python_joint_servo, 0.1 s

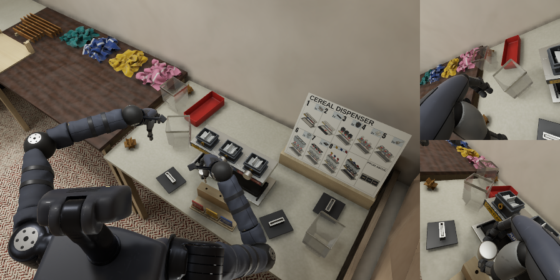R joints 21 31 -21 117 37 -77 34, 524 -148 204, 1 33 -95, 99 13 5, 27, tips 16 26 124, 24 67 125, 6 68 125, -10 43 56, -22 42 51. L joints 94 25 -95 86 61 -69 66, 651 69 308, 0 1 -100, -100 3 0, 77, tips 15 -1 124, 24 -92 126, 6 -93 126, -10 -40 66, -22 -39 59. Torso joints 735. Base. Camera -195 -320 1337, 61 11 -78, 12 -99 -5
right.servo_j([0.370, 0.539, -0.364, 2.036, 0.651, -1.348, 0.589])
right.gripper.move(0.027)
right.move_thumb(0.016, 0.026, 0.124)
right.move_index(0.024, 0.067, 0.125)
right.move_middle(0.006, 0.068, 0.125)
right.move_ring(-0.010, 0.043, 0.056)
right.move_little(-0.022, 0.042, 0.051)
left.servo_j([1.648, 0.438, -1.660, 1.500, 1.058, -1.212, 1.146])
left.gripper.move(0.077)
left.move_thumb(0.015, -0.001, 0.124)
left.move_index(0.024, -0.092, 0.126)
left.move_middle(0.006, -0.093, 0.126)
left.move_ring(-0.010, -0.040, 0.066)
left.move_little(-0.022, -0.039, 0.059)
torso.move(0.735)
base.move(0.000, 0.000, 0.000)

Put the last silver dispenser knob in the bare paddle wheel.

right.servo_j([0.421, 0.533, -0.454, 2.071, 0.546, -1.383, 0.553])
right.gripper.move(0.012)
right.move_thumb(0.020, 0.065, 0.107)
right.move_index(0.021, 0.046, 0.118)
right.move_middle(0.005, 0.047, 0.116)
right.move_ring(-0.010, 0.044, 0.056)
left.move_middle(0.006, -0.093, 0.125)
left.move_ring(-0.010, -0.041, 0.065)
left.move_little(-0.021, -0.039, 0.059)
